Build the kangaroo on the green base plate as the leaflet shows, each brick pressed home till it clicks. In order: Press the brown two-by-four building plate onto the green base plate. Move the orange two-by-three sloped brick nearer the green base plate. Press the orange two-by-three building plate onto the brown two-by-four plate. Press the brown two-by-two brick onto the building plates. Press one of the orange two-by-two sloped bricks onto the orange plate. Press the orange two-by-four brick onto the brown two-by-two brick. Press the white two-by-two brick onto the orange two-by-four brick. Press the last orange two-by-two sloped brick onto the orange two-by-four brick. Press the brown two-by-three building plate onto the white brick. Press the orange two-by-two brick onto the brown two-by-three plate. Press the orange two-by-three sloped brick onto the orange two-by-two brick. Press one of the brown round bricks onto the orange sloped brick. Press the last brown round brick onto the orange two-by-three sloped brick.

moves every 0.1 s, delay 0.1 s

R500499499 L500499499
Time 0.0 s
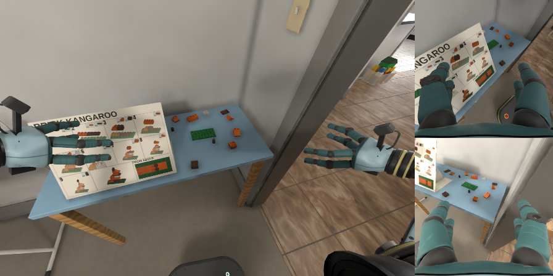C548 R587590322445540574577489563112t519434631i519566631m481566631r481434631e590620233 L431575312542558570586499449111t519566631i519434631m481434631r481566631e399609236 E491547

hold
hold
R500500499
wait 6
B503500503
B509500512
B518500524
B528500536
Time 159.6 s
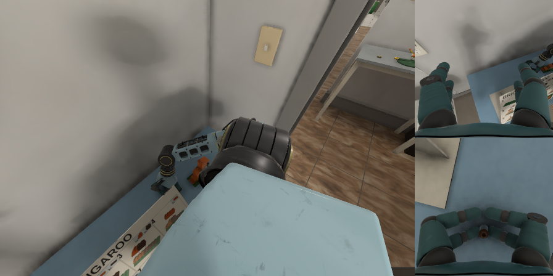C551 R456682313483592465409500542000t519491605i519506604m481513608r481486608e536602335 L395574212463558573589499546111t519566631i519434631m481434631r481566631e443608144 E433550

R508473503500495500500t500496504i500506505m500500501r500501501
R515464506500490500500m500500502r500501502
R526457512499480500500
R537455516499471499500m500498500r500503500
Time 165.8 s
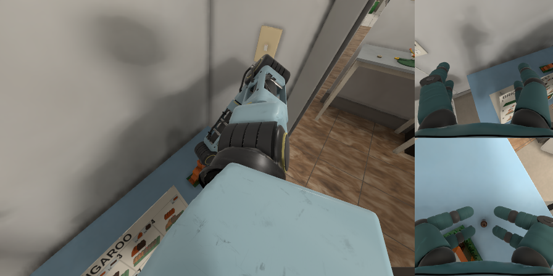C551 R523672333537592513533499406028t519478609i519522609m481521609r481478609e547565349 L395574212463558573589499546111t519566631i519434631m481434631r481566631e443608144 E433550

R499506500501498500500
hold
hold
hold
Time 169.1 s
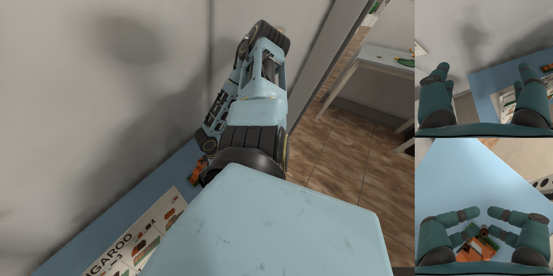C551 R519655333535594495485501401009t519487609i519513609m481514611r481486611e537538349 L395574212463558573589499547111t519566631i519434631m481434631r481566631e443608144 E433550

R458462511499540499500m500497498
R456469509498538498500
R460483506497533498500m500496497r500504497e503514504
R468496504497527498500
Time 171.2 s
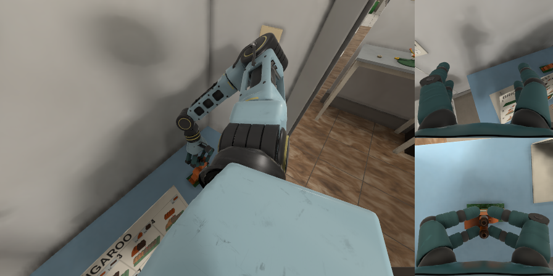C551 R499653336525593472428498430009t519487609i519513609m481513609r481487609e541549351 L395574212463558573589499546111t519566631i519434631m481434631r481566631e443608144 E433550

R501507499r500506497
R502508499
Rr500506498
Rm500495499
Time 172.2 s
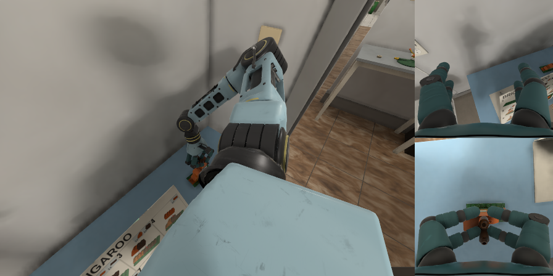C551 R499655337524593472428498430016t519484609i519516609m481514609r481487608e541551351 L394574212463558573589499546111t519566631i519434631m481434631r481566631e442608144 E433550

Rm500508500r500492501
Rm500505500r500494501
hold
Rm500501500
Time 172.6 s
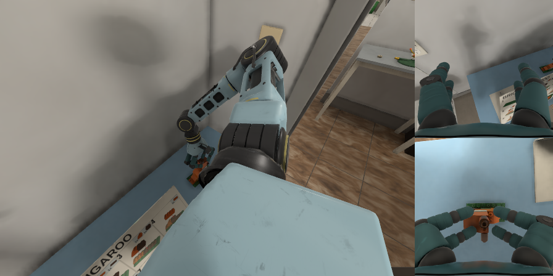C551 R499654336524593472428498430027t519478609i519521609m481522609r481479609e541550351 L395574212463558573589499546111t519566631i519434631m481434631r481566631e443608144 E433550

R501499499
hold
hold
hold
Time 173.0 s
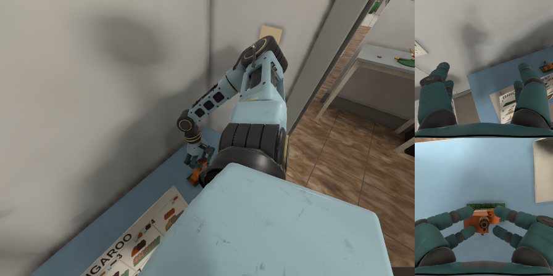C551 R499654336524593472428498430028t519478609i519522609m481522609r481478609e541550351 L395574212463558573589499546111t519566631i519434631m481434631r481566631e443608144 E433550

hold
hold
hold
hold
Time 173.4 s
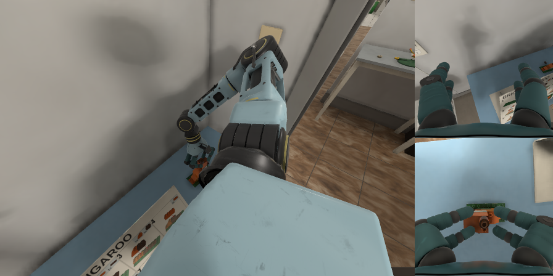C551 R499654336524593472428498430028t519478609i519522609m481522609r481478609e541550351 L395574212463558573589499546111t519566631i519434631m481434631r481566631e443608144 E433550

hold
hold
R500493499
R500485500501500501500t500502499i500497498m500497499r500503498
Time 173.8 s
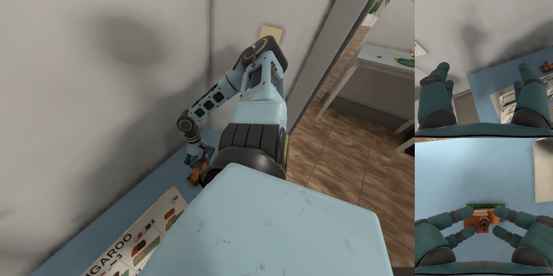C551 R499654336524593472428498430028t519478609i519522609m481522609r481478609e541550351 L395574212463558573589499546111t519566631i519434631m481434631r481566631e443608144 E433550

R498475501504500504500t500501500i500499500m500499500r500501500
R497470502506501506500t500503499i500496498m500496498r500504498
R496475503509508508500t500500501i500500501m500500501r500500501
R496484503510517508500t500500501m500500501r500500501
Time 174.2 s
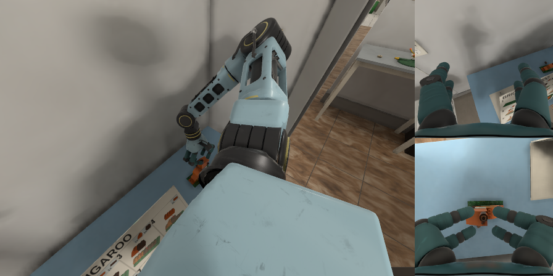C551 R498646337519595477428498431023t519480609i519519608m481520608r481480608e539535348 L395574212463558573589499547111t519566631i519434631m481434631r481566631e443608144 E433550

R496493504511526508500
R496498505513533508500e493475491
R495501505514537507500e488478493
R495501504514539505500
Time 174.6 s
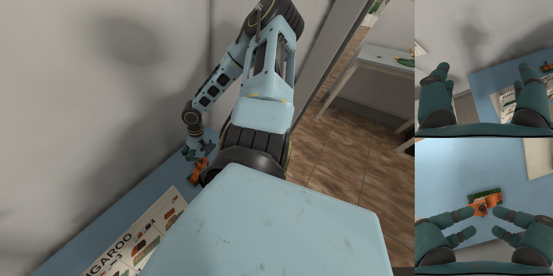C551 R495644339505599488410499457024t519479610i519520609m481520609r481479609e537526345 L395574212463558573589499547111t519566631i519434631m481434631r481566631e443608144 E433550

R495502503512540503500
R495502503511541502500
R495503504510542501500
R495503505509542500500
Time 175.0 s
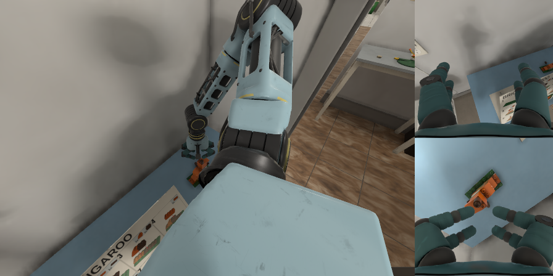C551 R494645341499600502400499504024t519479610i519520609m481520609r481479609e535526345 L395574212463558573589499547111t519566631i519434631m481434631r481566631e443608144 E433550

R496503506508543498500
R496503506506543498500
R496503506504543498500e503522507
R496503506503543499500
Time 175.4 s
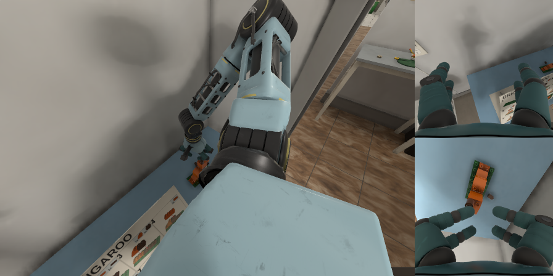C551 R492646343505599510415499553024t519479610i519520609m481520609r481479609e537533348 L395574212463558573589499546111t519566631i519434631m481434631r481566631e443608144 E433550

R496504507501543499500
R497504507500543500500
R497504507500542501500
R497504507500542502500
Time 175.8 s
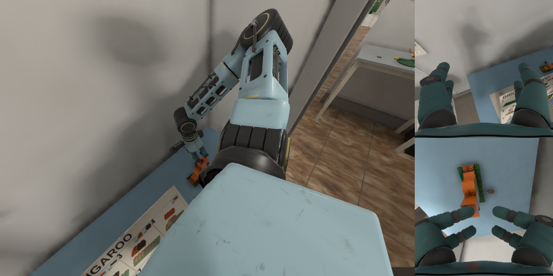C551 R491647346511599506453499588024t519479610i519520609m481520609r481479609e539540350 L395574212463558573589499546111t519566631i519434631m481434631r481566631e443608144 E433550

R498505507500542503500
R498507508499542504500
R498508508500542505500
R498510509501542505500
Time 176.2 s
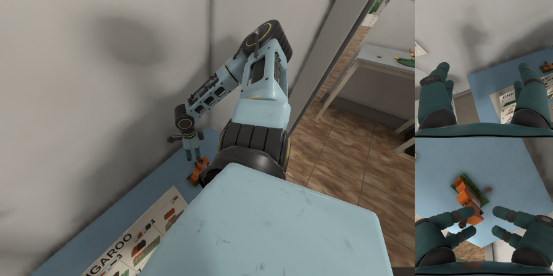C551 R489650349509600500502499600024t519479610i519520609m481520609r481479609e541543350 L395574212463558573589499546111t519566631i519434631m481434631r481566631e443608144 E433550

R499513510502542505500
R499518510502542505500
R498525511502542505500
R498533512503542504500
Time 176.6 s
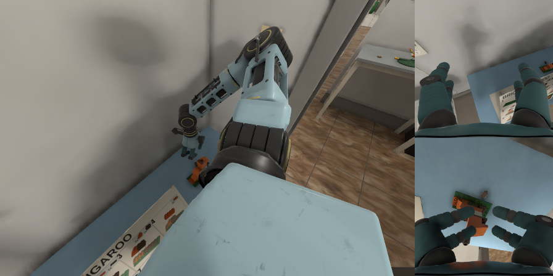C551 R488655352503600499551500586024t519479610i519520609m481520609r481479609e543549350 L395574212463558573589499546111t519566631i519434631m481434631r481566631e443608144 E433550

R499541512503537503500
R500545511502532502500
R501539507501522501500
R501529504501514500500
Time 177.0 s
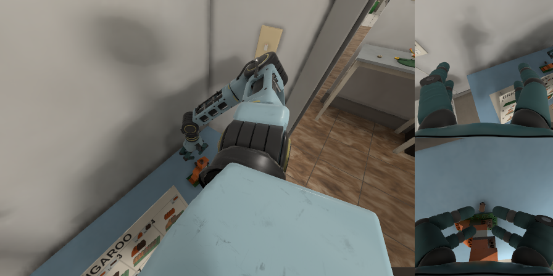C551 R488669356500600499583500556024t519479610i519520609m481520609r481479609e545566349 L395574212463558573589499546111t519566631i519434631m481434631r481566631e443608144 E433550

R500516501
R500507500
hold
hold
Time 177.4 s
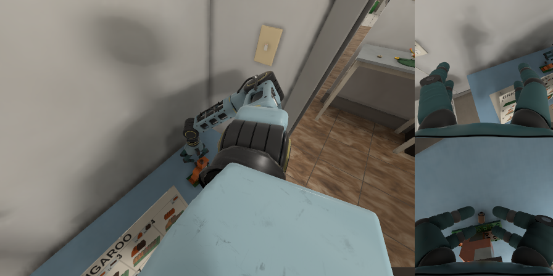C551 R488675357500600500587500548024t519479610i519520609m481520609r481479609e546571348 L395574212463558573589499546111t519566631i519434631m481434631r481566631e443608144 E433550

hold
R500503497500499500500
R500507495500497500500
R500512495
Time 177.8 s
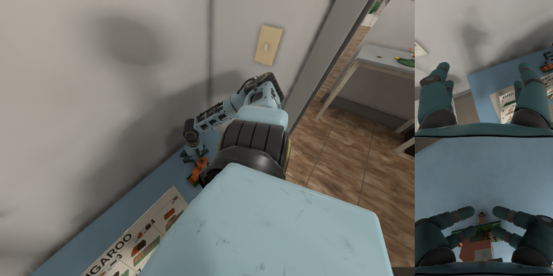C551 R487676357500600500587500550024t519479610i519520609m481520609r481479609e546572348 L395574212463558573589499546111t519566631i519434631m481434631r481566631e443608144 E433550

R500516496
R500518498
R501517499
R501514499
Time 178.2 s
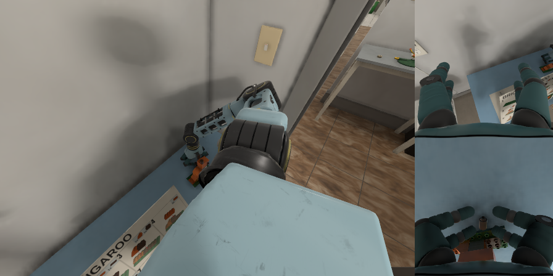C551 R487682356500600500586500551024t519479610i519520609m481520609r481479609e546579346 L395574212463558573589499546111t519566631i519434631m481434631r481566631e443608144 E433550

R501510499
hold
hold
hold
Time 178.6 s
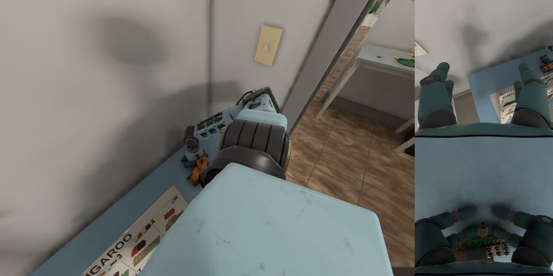C551 R487685356500600500586500551024t519479610i519520609m481520609r481479609e546581345 L395574212463558573589499546111t519566631i519434631m481434631r481566631e443608144 E433550

hold
Rt500506500i500495500m500495500r500505500
hold
Rt500506500i500495500m500495500r500505500
Rt500506500i500495500m500495500r500505500
Rt500506500i500495500m500495500r500505500
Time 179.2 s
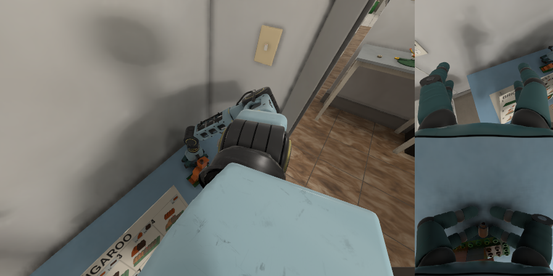C551 R487685356500600500586500551013t519486610i519515609m481516609r481484609e546581345 L395574212463558573589499546111t519566631i519434631m481434631r481566631e443608144 E433550

Rt500506500i500495500m500497500r500503500
Rt500506500i500495500m500500499r500500499
Rt500505499i500495500
Ri500495500
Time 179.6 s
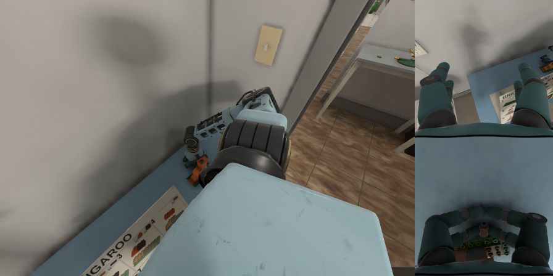C551 R487685356500600500586500551000t519493610i519510609m481514610r481485610e546581345 L395574212463558573589499546111t519566631i519434631m481434631r481566631e443608144 E433550

Rt500501499i500499499m500498499r500502499
Rt500501498i500498498m500496498r500504498
hold
Rt500502499
R500500500
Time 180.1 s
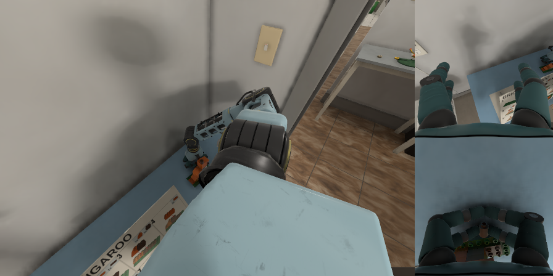C551 R487685356500600500586500551000t519495608i519508609m481514609r481486609e546581345 L395574212463558573589499546111t519566631i519434631m481434631r481566631e443608144 E433550

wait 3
Rt500501499
hold
hold
R501497499
R501494499
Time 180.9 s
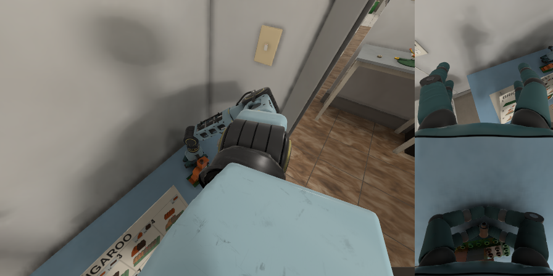C551 R487685356500600500586500551000t519495609i519508609m481514609r481486609e546581345 L395574212463558573589499546111t519566631i519434631m481434631r481566631e443608144 E433550

R501489499i500499499
R501484499
R501485499
R501490499
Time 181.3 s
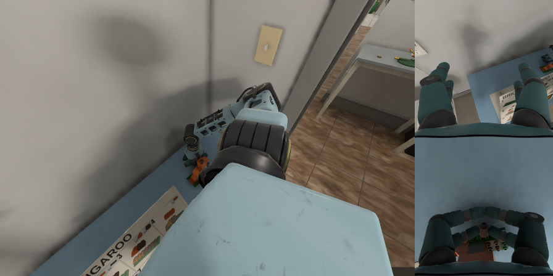C551 R487680356500600500586500551000t519495609i519508609m481514609r481486609e546577347 L395574212463558573589499546111t519566631i519434631m481434631r481566631e443608144 E433550

hold
hold
hold
R502495503
R506489506
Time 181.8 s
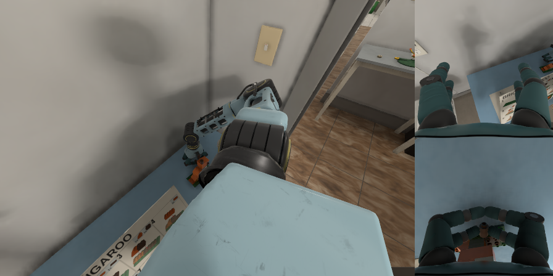C551 R487679356500600500586500551000t519495609i519508609m481514609r481486609e546575347 L395574212463558573589499546111t519566631i519434631m481434631r481566631e443608144 E433550

R514481512499500500500
R523476518497500499500
R534473525495500497500
R543473529494500496500
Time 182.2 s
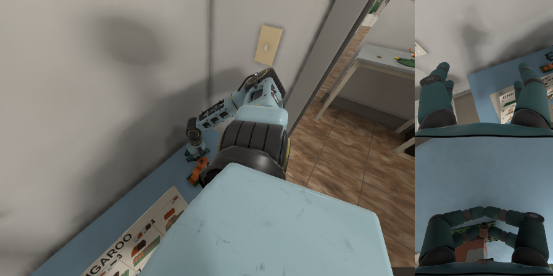C551 R493673361501600498586500551000t519495609i519508609m481514609r481486609e545561350 L395574212463558573589499546111t519566631i519434631m481434631r481566631e443608144 E433550

R548474533
R550476535499499500500
R549477535507498505500
R546478534516496510500i500498499
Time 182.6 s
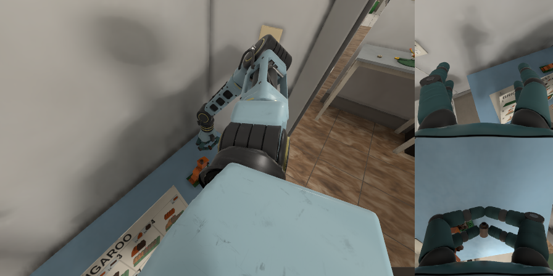C551 R509665372502600495586501552000t519495609i519508609m481514609r481486609e542544350 L395574212463558573589499546111t519566631i519434631m481434631r481566631e443608144 E433550

R539480530525495515500
R530482524530495519500
R518485517531495522500
R509488511532494523500
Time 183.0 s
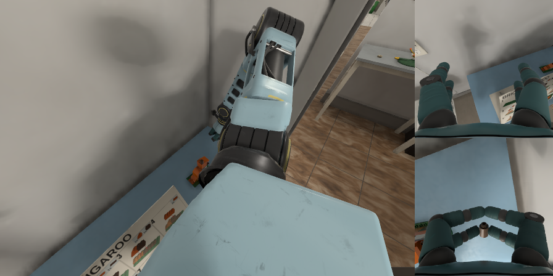C551 R521658383484596523583501556000t519495609i519508609m481514609r481486609e536532348 L394574212463558573589499547111t519566631i519434631m481434631r481566631e442608144 E433550

R502492508533495523500
R498496505533495524500
R492503501532496525500
R485510498532496525500
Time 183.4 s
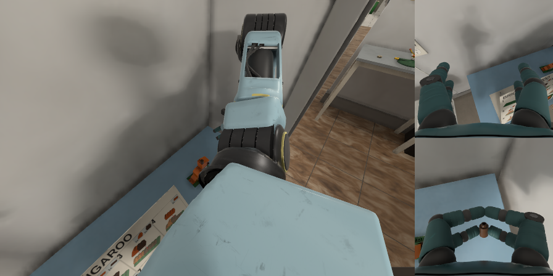C551 R521655387457573554579501562000t519495609i519508609m481514609r481486609e539542350 L395574212463558573589499546111t519566631i519434631m481434631r481566631e443608144 E433550

R475521496530496524500
R469531494526496522500i500499499
R467537493520497518500
R470538493514498514500
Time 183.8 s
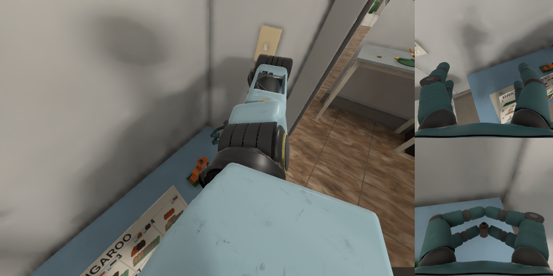C551 R512662387439537570575500566000t519495609i519508609m481514609r481486609e550569347 L394574212463558573589499546111t519566631i519434631m481434631r481566631e442608144 E433550

R477532494509499509500
R484524495
R491518496i500498499
R495515497
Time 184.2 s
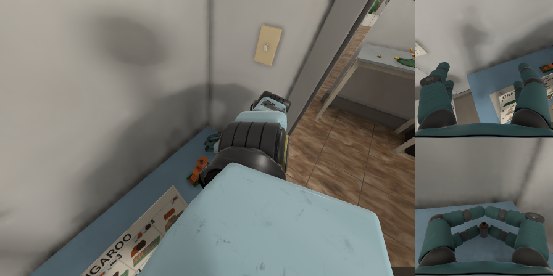C551 R504672386435522573575500567000t519495609i519508609m481514609r481486609e552585340 L394574212463558573589499546111t519566631i519434631m481434631r481566631e442608144 E433550

R499512498
R500509498500500500500
R500505499
R500502499
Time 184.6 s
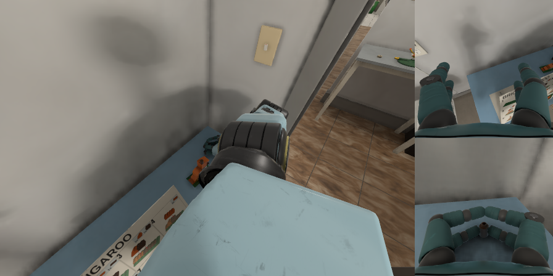C551 R504676386435522573575500567000t519495609i519508609m481514609r481486609e552589338 L394574212463558573589499546111t519566631i519434631m481434631r481566631e442608144 E433550

hold
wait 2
Rt500496500i500503500m500501499r500500499
Rt500490501i500511501m500507500r500494500
Rt500483501i500516501m500511501r500490501
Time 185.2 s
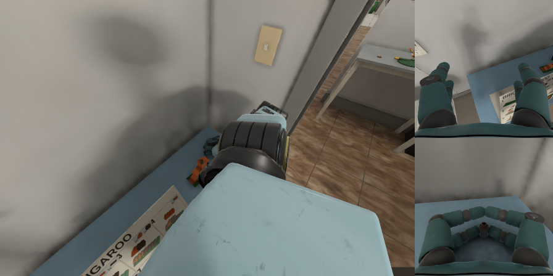C551 R503677386435522573575500567000t519493609i519509609m481515609r481486609e552589338 L394574212463558573589499546111t519566631i519434631m481434631r481566631e442608144 E433550

Rm500510501r500490501
Rt500489500
Rt500495500i500504500m500503500
hold
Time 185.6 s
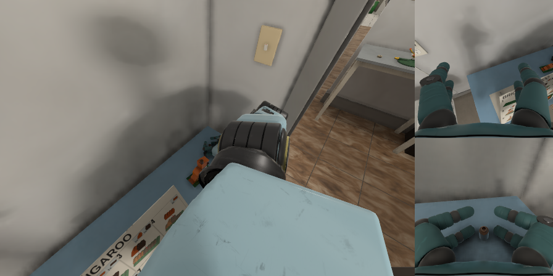C551 R503677386435522573575500567031t519476610i519524610m481525610r481476610e552589338 L394574212463558573589499546111t519566631i519434631m481434631r481566631e442608144 E433550

hold
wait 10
R501496499
R501491499
R500484499
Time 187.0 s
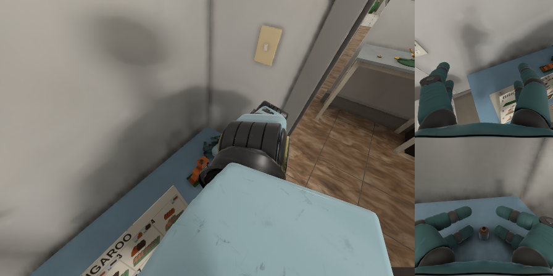C551 R504676386435522573575500567034t519475610i519525610m481525610r481475610e552588339 L394574212463558573589499546111t519566631i519434631m481434631r481566631e442608144 E433550

R500481499
R501485500
hold
hold
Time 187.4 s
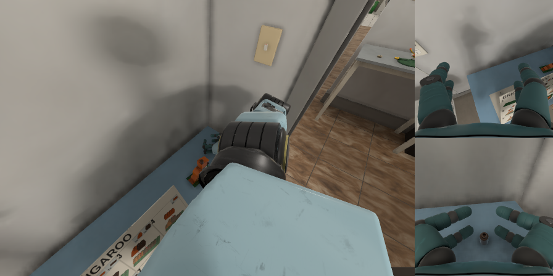C551 R504671386435523573575500567034t519475610i519525610m481525610r481475610e552583341 L394574212463558573589499546111t519566631i519434631m481434631r481566631e442608144 E433550

R500499499
hold
R500499499500499500500t500498501i500501501m500501501r500499501
R500498498499497499500
R500497497497494497500t500499501
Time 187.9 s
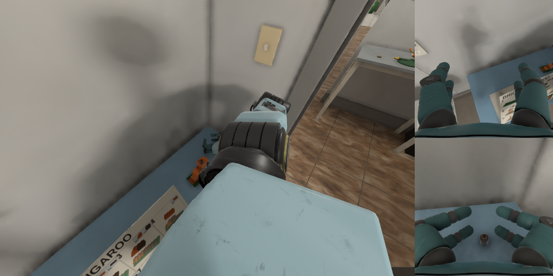C551 R503670386434523572574500568035t519474610i519525610m481526610r481474610e552582342 L394574212463558573589499546111t519566631i519434631m481434631r481566631e442608144 E433550

R498496494494489494500
R495496492492483491500
R492495490490476487500
R492495489489472484500
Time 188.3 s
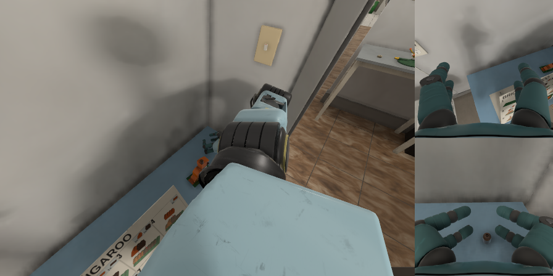C551 R501669383425535557560500580036t519474611i519526611m481526610r481474611e551574345 L394574212463558573589499547111t519566631i519434631m481434631r481566631e442608144 E433550

R493495490489469481500
R494496491491468480500
R496497493493467479500
R498498494495467479500
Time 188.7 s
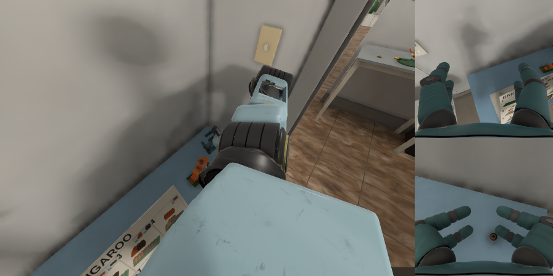C551 R498669379421557522527500596036t519474611i519526611m481526610r481474611e548563349 L394574212463558573589499547111t519566631i519434631m481434631r481566631e443608144 E433550

R500498496498466480500
R502499497499466480500
R503499498501465481500
R504500499503465482500
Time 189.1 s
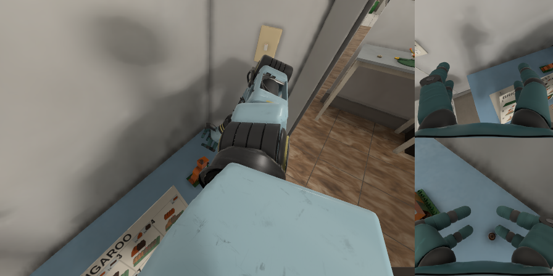C551 R498669377434574491486500599036t519474611i519526611m481526610r481474611e546559349 L394574212463558573589499546111t519566631i519434631m481434631r481566631e442608144 E433550

R505502500505465483500
R507504501506466484500
R508507502507469486500
R508509503507473489500
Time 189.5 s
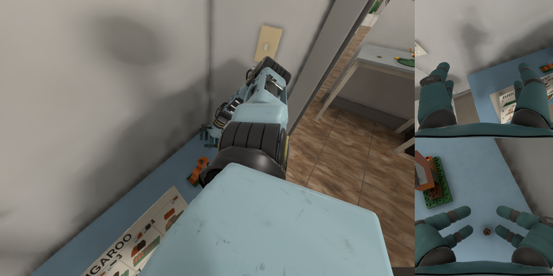C551 R501671376456586473448500585036t519474611i519526611m481526610r481474611e546563349 L395574212463558573589499546111t519566631i519434631m481434631r481566631e443608144 E433550

R507510503506480491500
R506509502505486494500
R504506500
hold
